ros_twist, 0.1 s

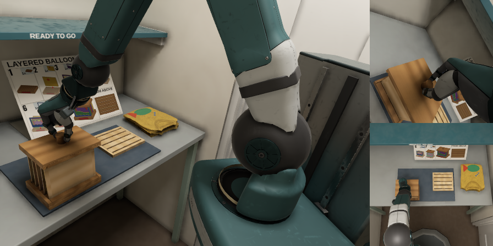R 407 -356 175, -10 -14 -99, 83 -56 0, 9, tips 16 29 124, 16 62 125, 7 44 63. Base. Camera 305 258 534, -33 -83 -44, -94 30 15

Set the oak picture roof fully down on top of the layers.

twist: {linear: {x: -0.006, y: -0.003, z: -0.037}, angular: {x: 0.00, y: 0.00, z: 0.00}}
gripper: {position: 0.000}
thumb: {thumb_x: 0.000, thumb_y: 0.000, thumb_z: 0.000}
index: {index_x: 0.000, index_y: 0.000, index_z: 0.000}
middle: {middle_x: 0.000, middle_y: 0.000, middle_z: 0.000}
cmd_vel: {linear: {x: 0.000, y: 0.000}, angular: {z: 0.00}}
